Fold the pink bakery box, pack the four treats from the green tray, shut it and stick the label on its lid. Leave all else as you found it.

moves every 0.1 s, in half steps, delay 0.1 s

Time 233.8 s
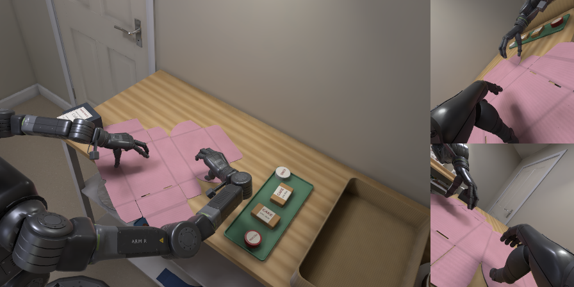C545 R504743457468582548455442568062t515508625i521586626m504586626r488586622l472588609e486708360 L437744463523597508409524466096t515512623i524394624m506394625r490460566l479461560e326713467

B472489495
L502506513 B489495498
hold
hold
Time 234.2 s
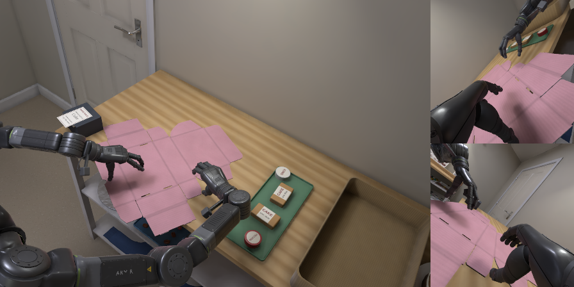C545 R503743448469582549456442568062t515508625i521586626m504586626r488586622l472588609e483707353 L436745455523597509409524467096t515512623i524394624m506394625r490460566l479461560e325713460

hold
hold
hold
hold
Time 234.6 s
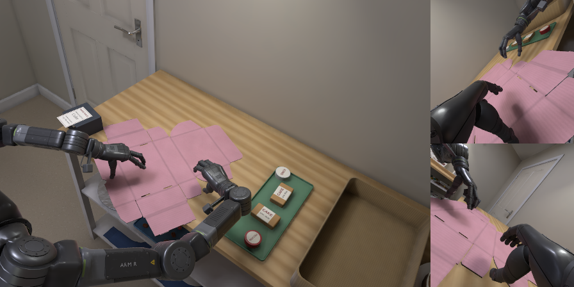C545 R503744449468582548456442569062t515508625i521586626m504586626r488586622l472588609e484707352 L436745455523597508409524467096t515512623i524394624m506394625r490460566l479461560e325713460

hold
hold
hold
hold
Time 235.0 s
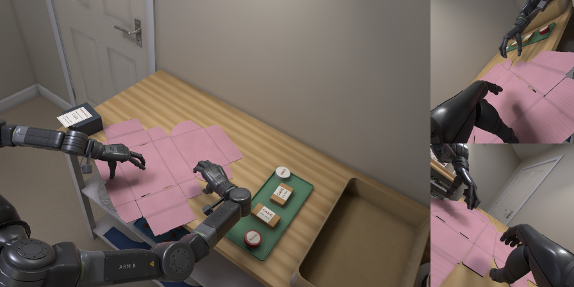C545 R503744449468582548456442569062t515508625i521586626m504586626r488586622l472588609e484707353 L436745456523597508409524467096t515512623i524394624m506394625r490460566l479461560e326713460

L513504522499510506500
L532510549499520513500
L546514568499526516500
L546514565496528515500
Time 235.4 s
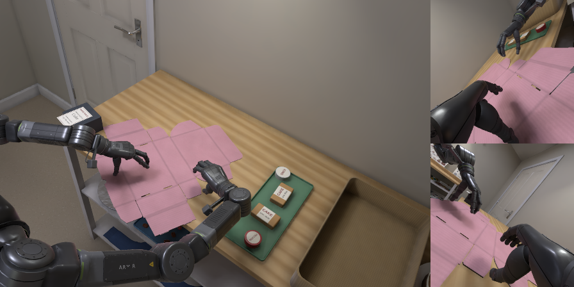C545 R503744449469582548456442569062t515508625i521586626m504586626r488586622l472588609e484707353 L441747463517598506404517477096t515512623i524394624m506394625r490460566l479461560e331707463

L543512565496526515500
L543510565498526514500
L543512565499526516500
L541512562499526513500
